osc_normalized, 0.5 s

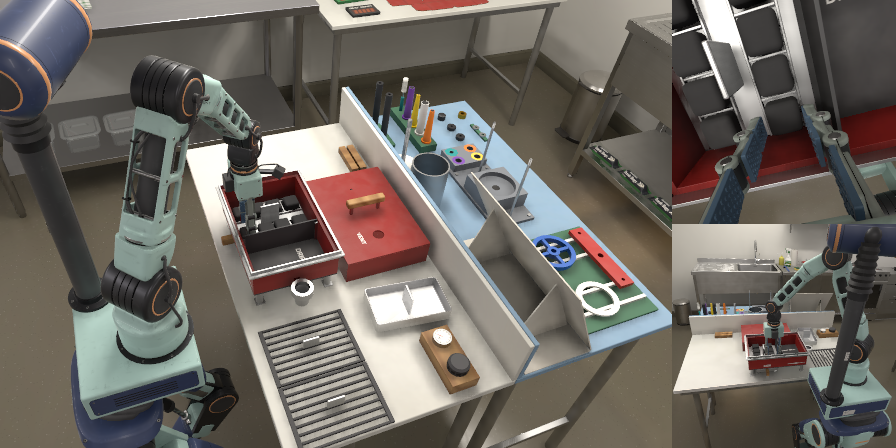R 300 298 913, 0 0 -100, 0 -100 0, 44. Base. Camera 68 -723 1940, 30 65 -70, 93 -37 6

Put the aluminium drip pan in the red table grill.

[0.360, -0.348, 0.482, 0.002, -0.002, 0.414, 0.37, 0.000, 0.000, 0.000]
